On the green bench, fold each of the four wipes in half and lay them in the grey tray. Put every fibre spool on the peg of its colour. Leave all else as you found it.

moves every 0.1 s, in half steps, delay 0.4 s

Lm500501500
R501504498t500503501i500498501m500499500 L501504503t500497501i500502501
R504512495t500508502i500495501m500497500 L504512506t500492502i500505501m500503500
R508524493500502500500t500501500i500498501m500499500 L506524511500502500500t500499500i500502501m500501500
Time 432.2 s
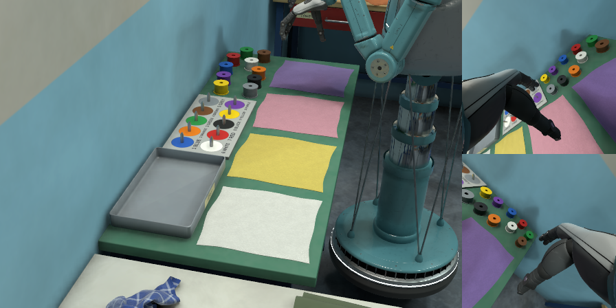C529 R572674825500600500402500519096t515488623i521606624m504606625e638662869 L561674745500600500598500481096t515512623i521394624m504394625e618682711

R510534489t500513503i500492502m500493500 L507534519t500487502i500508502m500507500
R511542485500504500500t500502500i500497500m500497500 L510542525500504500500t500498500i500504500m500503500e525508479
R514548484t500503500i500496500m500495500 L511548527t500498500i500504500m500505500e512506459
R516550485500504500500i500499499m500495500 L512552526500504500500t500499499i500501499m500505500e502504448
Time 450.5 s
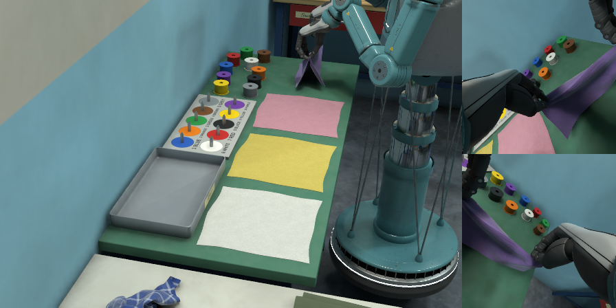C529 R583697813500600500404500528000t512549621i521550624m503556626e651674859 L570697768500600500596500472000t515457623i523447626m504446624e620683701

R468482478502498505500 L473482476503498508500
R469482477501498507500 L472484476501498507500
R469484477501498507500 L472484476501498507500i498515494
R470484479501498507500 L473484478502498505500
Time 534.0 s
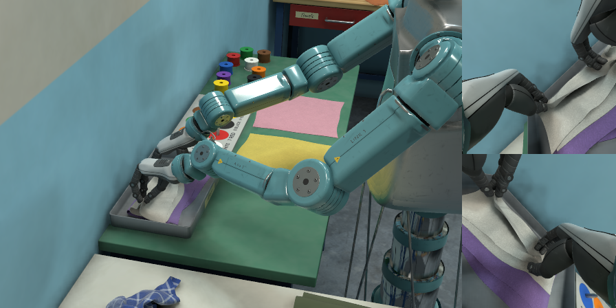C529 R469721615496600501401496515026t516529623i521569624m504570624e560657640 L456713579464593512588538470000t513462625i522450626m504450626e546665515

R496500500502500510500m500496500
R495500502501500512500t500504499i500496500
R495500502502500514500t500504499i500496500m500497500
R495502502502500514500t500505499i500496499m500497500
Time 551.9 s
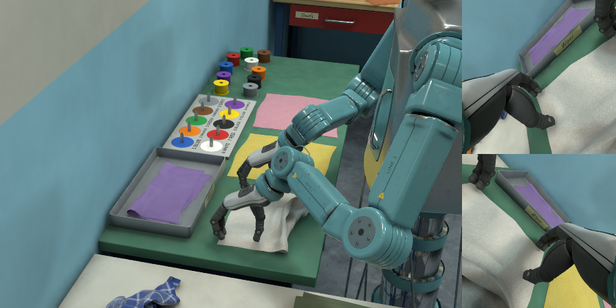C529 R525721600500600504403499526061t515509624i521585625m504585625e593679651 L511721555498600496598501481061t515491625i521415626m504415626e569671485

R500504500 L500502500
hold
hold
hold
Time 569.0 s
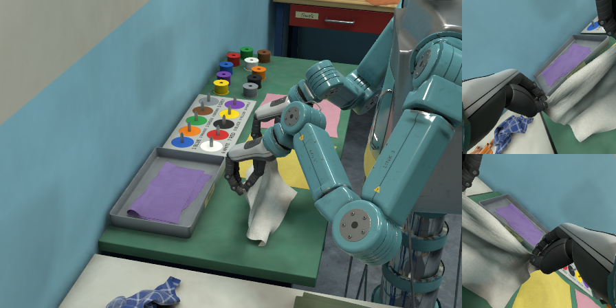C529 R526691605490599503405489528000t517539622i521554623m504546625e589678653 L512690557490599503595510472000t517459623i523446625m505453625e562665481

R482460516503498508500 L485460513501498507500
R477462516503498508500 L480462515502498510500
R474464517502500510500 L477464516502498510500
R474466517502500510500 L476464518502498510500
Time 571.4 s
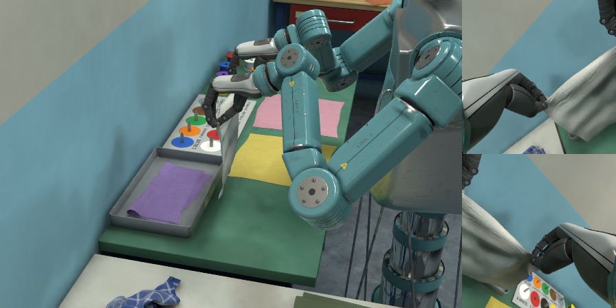C529 R509658618466594508409465521000t517539622i521554623m504546625e574666661 L498658568467594508591534478000t516459623i521446625m505453625e545660498

hold
hold
hold
R493502501 L493500501
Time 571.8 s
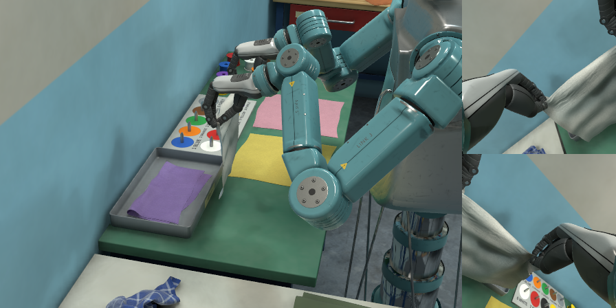C529 R509658618466594508409465521000t517539622i521554623m504546625e574666661 L498658568467594508591534478000t516459623i521446625m505453625e545660498

R486506502 L485500504501500503500
R478508505501500503500 L477502507e494492499
R472510507500500504500 L472502507501500503500t501483493
R464514510500500504500 L464502510500500504500
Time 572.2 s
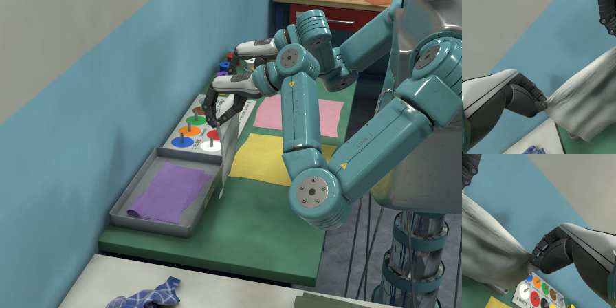C529 R509659618466594508409465521000t517539622i521554623m504546625e574666661 L498658568467594508591534478000t516459623i521446625m505453625e545660498

R457516511500500504500 L459502512500500504500
R455518512500500504500 L456502513502500505500
R456518510502500505500 L455502512502500505500
R456516510502500505500 L456502510502500505500
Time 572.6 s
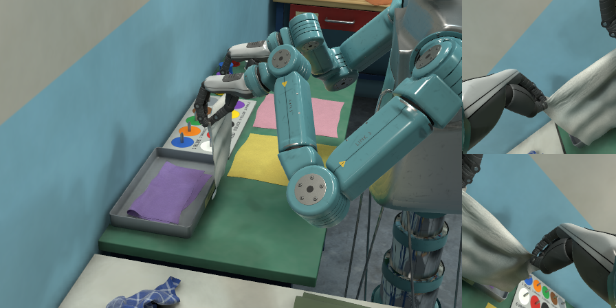C529 R504660619465593508409464521000t517539622i521554623m504546625e574666662 L492658570465593508591536479000t516459623i521446625m505453625e544659498

R454516509 L457502511502500505500
R453516511500500504500e491492505 L456504513
R455516512502500505500e491490505 L455504512500500504500
R455514512 L453504511500500504500
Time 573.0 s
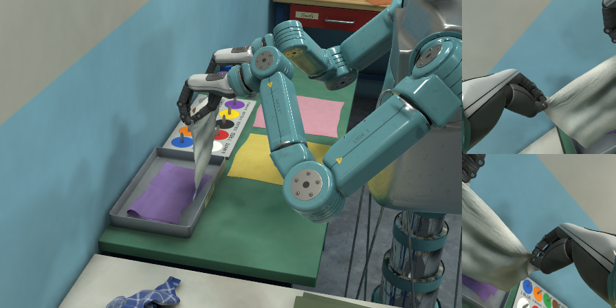C529 R495664621462592509410461521000t517539622i521554623m504546625e574666662 L483658572462592509590539479000t516459623i521446625m505453625e542658500

R453512511500500504500 L453506511502500505500
R453510511 L453508511
R453510511500500504500 L453508511501500503500
R453508511 L452506513501500503500
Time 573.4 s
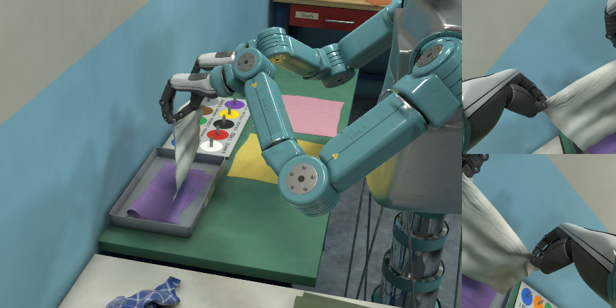C529 R484668623459591510412458521000t517539622i521554623m504546625e572664663 L473659575459591509588542479000t516459623i521446625m505453625e540657503

R455510512501500503500 L455510512501500503500e486488516
R457514511 L456512510e489488515
R460518510 L458518509501500503500e492492516
R467520509499500502500 L465518508
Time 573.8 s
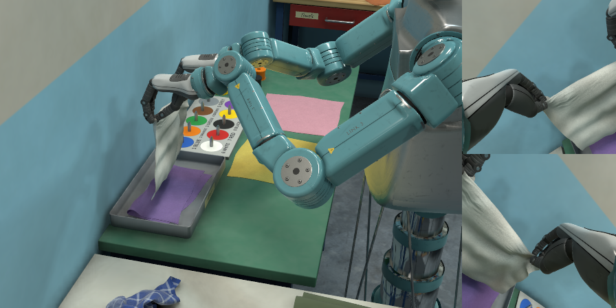C529 R474670626457590510413456521000t517539622i521554623m504546625e570662661 L463661578457590510588544480000t516459623i521446625m505453625e538655507

R474520508 L472520507
R480516504 L480514506
R488512503 L486510502
R495506502 L493506501
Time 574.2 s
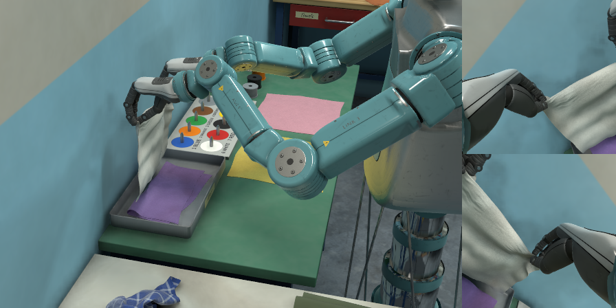C529 R465673628457589510413455521000t517539622i521554623m504546625e566660659 L453664580456589510587545480000t516459623i521446625m505453625e536653511

hold
R500500500
hold
hold
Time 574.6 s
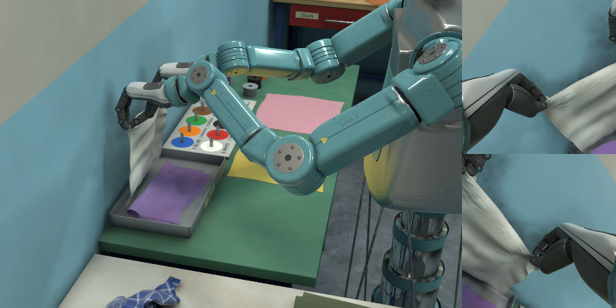C529 R461676629456589510413455521000t517539622i521554623m504546625e565659657 L449667581456589510587545480000t516459623i521446625m505453625e535652514

hold
hold
hold
hold
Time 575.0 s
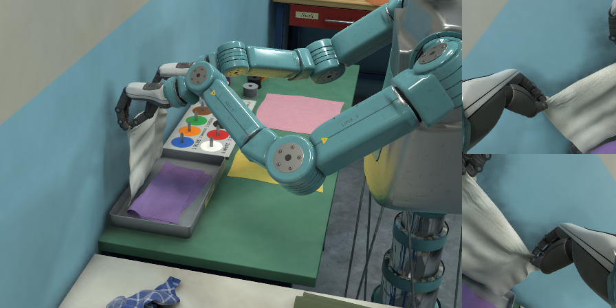C529 R461676629456589510413455521000t517539622i521554623m504546625e565659657 L449667581456589511587545480000t516459623i521446625m505453625e535652514

hold
hold
R502502501 L503504499
R503506499 L503508499
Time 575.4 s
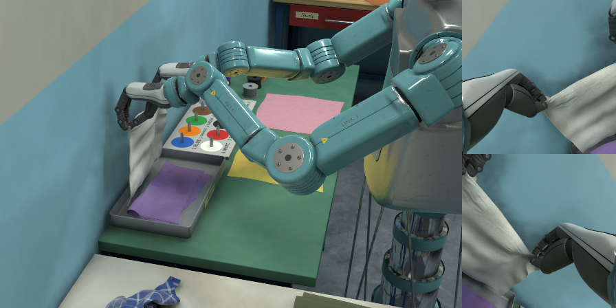C529 R461676629456589510413455521000t517539622i521554623m504546625e565659657 L449667581456589511587545480000t516459623i521446625m505453625e535652514

R504510497 L504512500
R505510498502500501500 L507514499500502500500
R507512499 L508516497
R507514499 L511518496
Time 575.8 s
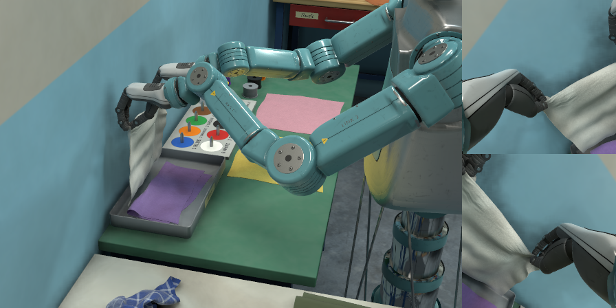C529 R461676629456589510413455521000t517539622i521554623m504546625e565659657 L450667581456589511587545480000t516459623i521446625m505453625e535653514

R511518496 L512522497
R515520496 L515526496
R517520497e511508510 L518526495498500499500
R517522497499500497500e511506510 L520528494
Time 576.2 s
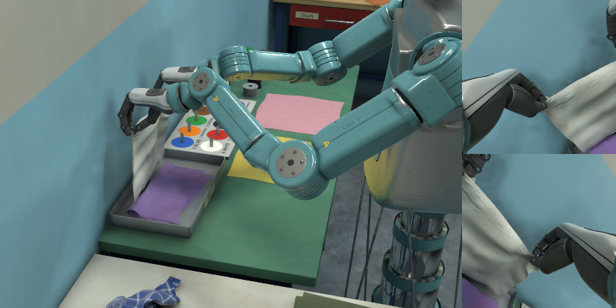C529 R463679628456589511413454521000t517539622i521555623m504546625e566660657 L451670580456589511587546479000t516459623i521446625m505453625e536654513

R517524497 L522530495
R517524497 L522530495
R517524497 L522530495
R517524497 L520530494501500498500
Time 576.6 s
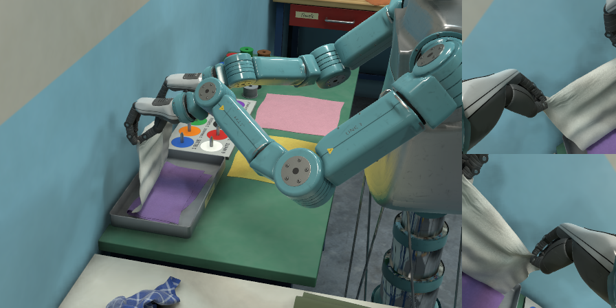C529 R466683628456589511413454521000t517539622i521555623m504546625e569663658 L454676579456589510587545479000t516459623i521446625m505453625e539657511

R518524495501500498500 L521532492
R518522495 L521530492
R515520496 L525528494498500499500
R514518498498500499500 L524528496499500497500e512508488
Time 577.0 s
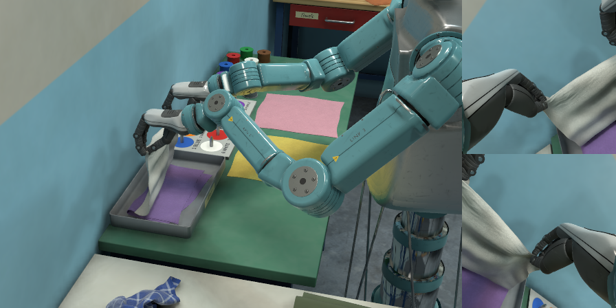C529 R469688627457590511413455521000t517539622i521555623m504546625e572665659 L459682578456589511587545479000t516459623i521446625m505453625e543661509

R512518497499500497500 L524528496499500497500
R510516498 L523528493
R508516497 L518530495
R504516500 L510528498499500497500
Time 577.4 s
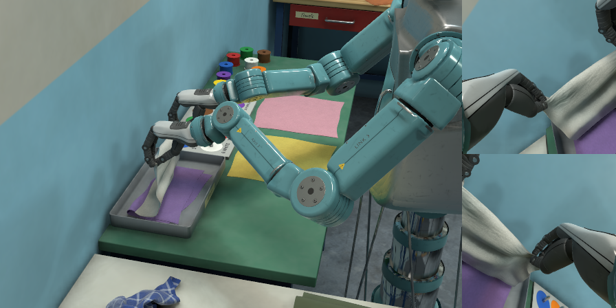C529 R473693626457590511413456521000t517539622i521555623m504546625e575667659 L464688577457590510587544479000t516459623i521446625m505453625e547665507

R495514502 L495526502
R485512504 L480526504500500500500
R480510504 L473526505
R480510504 L473526505
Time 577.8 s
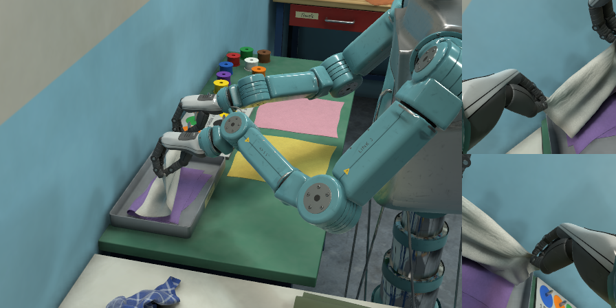C529 R475696626458590510412457521000t517539622i521555623m504546625e577669659 L468695576458590510588543479000t516459623i521446625m505453625e550667504

R481510507 L472524507
R481510507 L472524507
R480510504 L472522507501500503500
R480510504501500503500 L471522506
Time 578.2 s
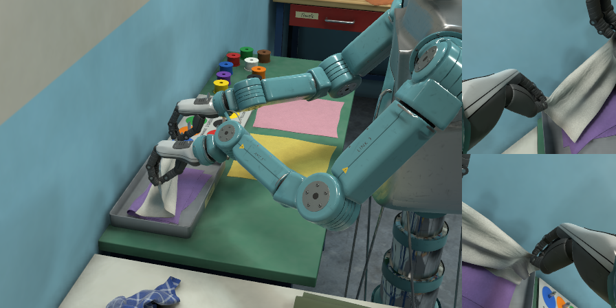C529 R472699626458590510412457521000t517539622i521555623m504546625e576669657 L464700577459591510588542479000t516459623i521446625m505453625e550667507

R482512505 L472522507501500503500
R482512505500498504500 L472522507500500504500
R490514502 L480522506
R503520499 L490522502501500503500
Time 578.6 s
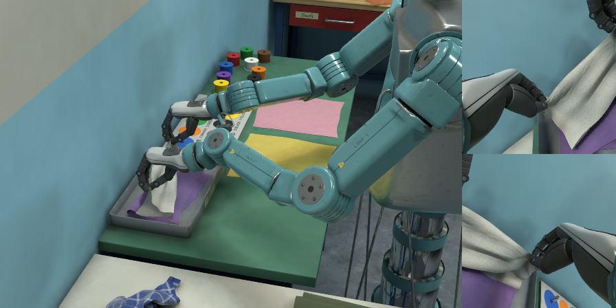C529 R468701627458590510412457521000t517539622i521555623m504546625e573667655 L459705578458590510588543479000t516459623i521446625m505453625e548667512

R515524496 L501520498
R522526495 L510520498500500500500
R525526494 L512516497
R525524494e515510505 L512514497
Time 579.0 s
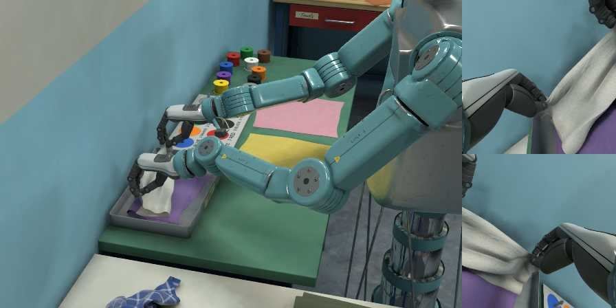C529 R465704628456589510413455520000t517539622i521555623m504546625e572667654 L454710580456589510587545479000t516459623i521446625m505453625e547666518

R525522494501502498500 L511512496501500498500
R522520495499502497500 L510510498499500497500
R520520496499500497500 L508508497
R517518497 L509508500499500497500
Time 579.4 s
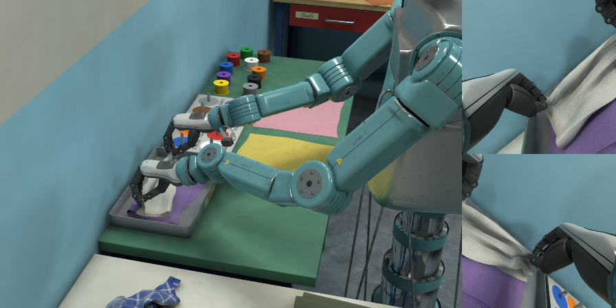C529 R470710627456589510413455520000t517539622i521555623m504546625e575670653 L455714579456589510587545479000t516459623i521446625m505453625e548667519

R512514497499500497500 L507508499
R510514498 L508506497
R507510499 L505504498501500498500
R505508498 L504502497e494496493
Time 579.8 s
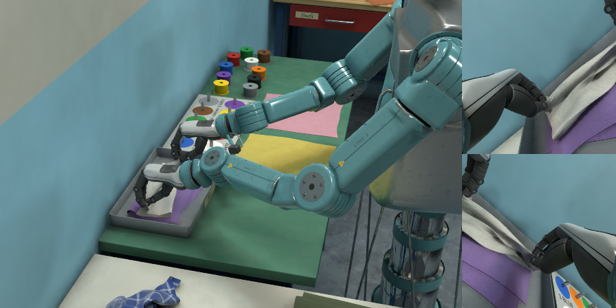C529 R474714626457590510413456520000t517539622i521555623m504546625e578671654 L457716579457590510587544479000t516459623i521446625m505453625e550668518

R503504499 L501502498e494496495
L500502500498500499500
L500500500
hold
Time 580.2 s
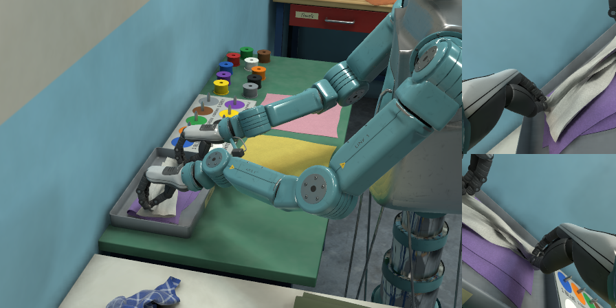C529 R476716625458590510412457521000t517539622i521555623m504546625e580672654 L459717579458590510588543479000t516459623i521446625m505453625e551669517

hold
R504498500501500498500 L502500501
R510498498499502497500 L502498501500502500500
R515498496499504497500 L504498500499504497500
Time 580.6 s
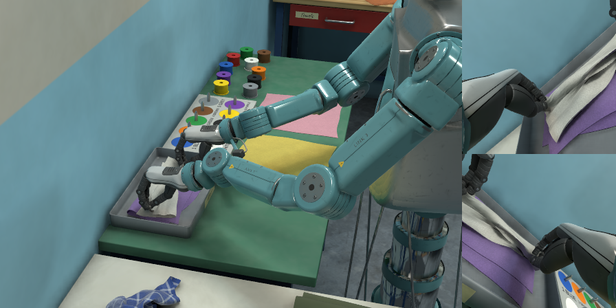C529 R477717625458590510412457521000t517539622i521555623m504546625e580673654 L459717578459591510588542479000t516459623i521446625m505453625e550668517

R520496494499506497500 L506498501499506497500
R523494493498506495500 L506496501499506497500
R523494493498506495500 L506496501500506496500
R523494493500506496500 L506496501500504496500
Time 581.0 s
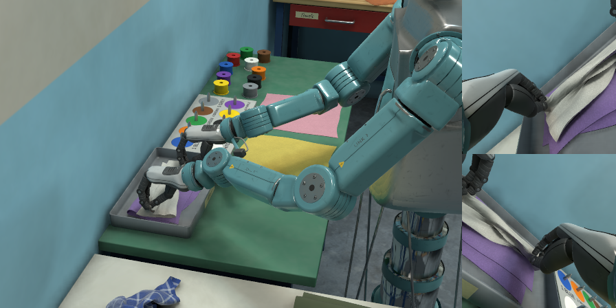C529 R478717625459591510412458522000t517539622i521555623m504546625e581673654 L459717578459591510588542478000t516459623i521446625m505453625e550668516

R524496491499504497500 L506498501499504497500
R522494491499504497500 L506498501499506497500
R522494491499506497500 L506498501499506497500
R523496489500506496500e507504499 L507500499500504496500
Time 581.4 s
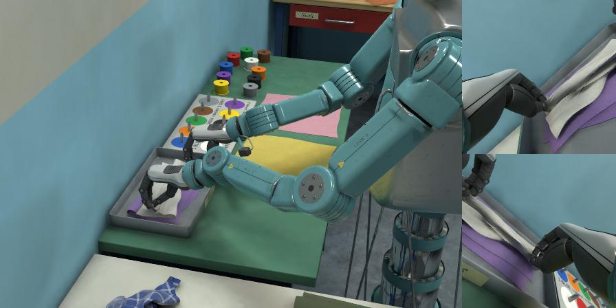C529 R483715624463592511412461526000t517539622i521555623m504546625e583674654 L461716578462592511588539474000t516459623i521446625m505453625e549668514

R523496489500504496500 L507500499498504495500
R522494491499504497500 L506498501497504496500
R521496492499504497500 L506498501499504497500
R516496494499504497500 L504500500501504498500
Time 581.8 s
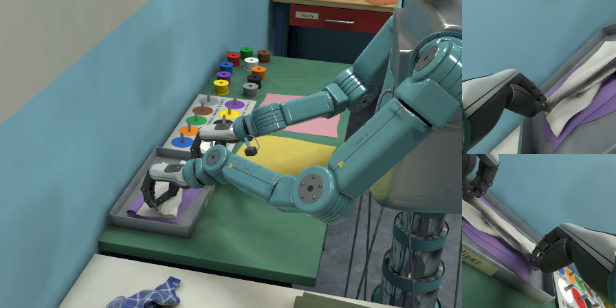C529 R488714622465593512412463530000t517539622i521555623m504546625e586676653 L462716579464593512588538471000t516459623i521446625m505453625e548667512

R511498496499502497500 L503500499
L502500501498502499500
R503500499
L500500500500500500500
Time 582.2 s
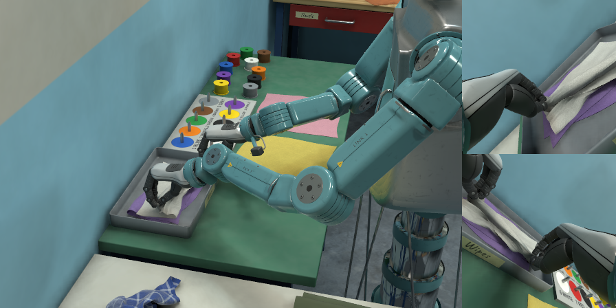C529 R493713620468594512412465532000t517539622i521555623m504546625e588677652 L464716579467594512588535468000t516459623i521446625m505453625e548666510

hold
hold
L503496499
L505494498
R499500502500498500500 L508492497500498500500
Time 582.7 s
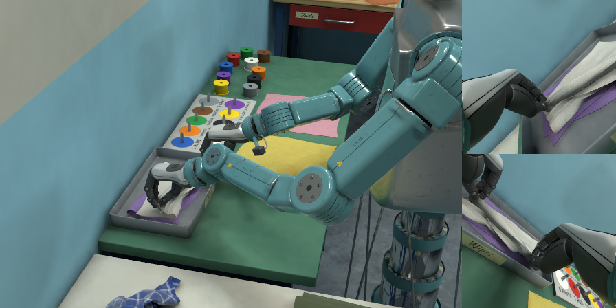C529 R494713619469594512412466533000t517539622i521555623m504546625e588677652 L464716579468594512588534467000t516459623i521446625m505453625e547666510

L511490496500496500500
R499498502500498500500 L513488495
R501498503500496500500 L516486494500496500500
R501498503500496500500 L519484493500496500500
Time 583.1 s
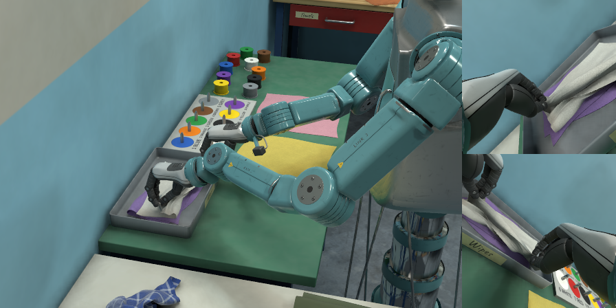C529 R494713619469594512412466533000t517539622i521555623m504546625e588677652 L465715578468594512588535467000t516459623i521446625m505453625e548666509

R501500503500496500500 L520482494500496500500
R501500503499496502500 L521480492500494500500
R501498503499494502500 L522478491500494500500
R501498503500494500500 L524478491500496500500
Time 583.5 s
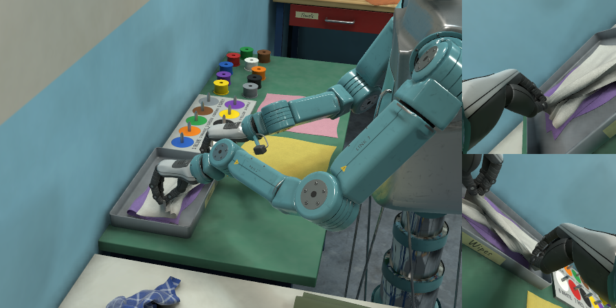C529 R494713620468594511411466531000t517539622i521555623m504546625e588677653 L468712577467594511589535470000t516459623i521446625m505453625e549667507

R501500503500496500500 L523480493500496500500
R499500502500496500500 L523480493500494500500
R500498500500494500500 L525480494
L527482495499496497500e504500486
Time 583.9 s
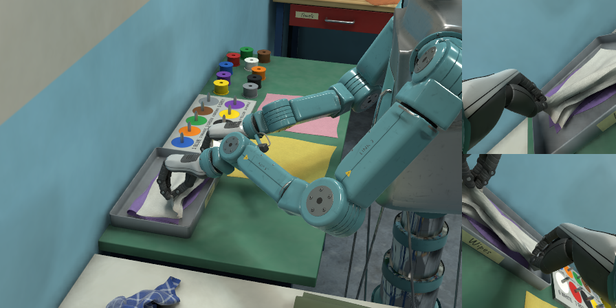C529 R494713620467594510410466527000t517539622i521555623m504546625e589677655 L473708576467594510590535473000t516459623i521446625m505453625e552668504

R500500500500496500500 L525482494499494497500e502498490
R499500502500496500500 L520488496500496500500
R499500502 L515498496500498500500
R499504502500498500500 L505512498500498500500
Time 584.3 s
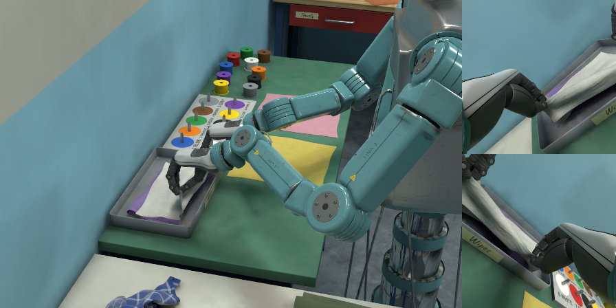C529 R494712621467594509409466524000t517539622i521555623m504546625e590677657 L478704574467594509591535476000t516459623i521446625m505453625e554669501

R497506501 L498522499
R496508503 L495530502
R496506503 L494532499
R496508503 L494532499
